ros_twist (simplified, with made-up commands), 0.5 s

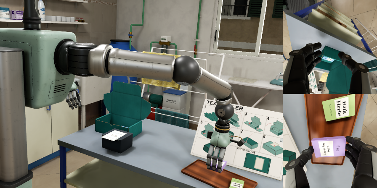R 426 -671 74, 0 -1 -100, -100 6 0, 82, tips 0 -52 145, 23 48 146, 0 48 147, -23 48 147. L 543 200 147, 8 -39 -92, 94 34 -7, 45, tips 0 32 145, 23 -31 146, 0 -30 146, -23 -30 147. Base. Camera -708 -869 639, 86 44 -25, 47 -88 5

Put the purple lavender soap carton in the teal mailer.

right_twist: {linear: {x: 0.111, y: 0.278, z: 0.073}, angular: {x: -0.01, y: -0.01, z: -1.24}}
right_gripper: {position: 0.067}
right_thumb: {thumb_x: 0.000, thumb_y: 0.000, thumb_z: 0.000}
right_index: {index_x: 0.000, index_y: 0.000, index_z: 0.000}
right_middle: {middle_x: 0.000, middle_y: 0.000, middle_z: 0.000}
right_ring: {ring_x: 0.000, ring_y: 0.000, ring_z: 0.000}
left_twist: {linear: {x: 0.001, y: 0.001, z: 0.000}, angular: {x: 0.00, y: 0.00, z: 0.00}}
left_gripper: {position: 0.045}
left_thumb: {thumb_x: 0.000, thumb_y: 0.000, thumb_z: 0.000}
left_index: {index_x: 0.000, index_y: 0.000, index_z: 0.000}
left_middle: {middle_x: 0.000, middle_y: 0.000, middle_z: 0.000}
left_ring: {ring_x: 0.000, ring_y: 0.000, ring_z: 0.000}
cmd_vel: {linear: {x: 0.000, y: 0.000}, angular: {z: 0.000}}
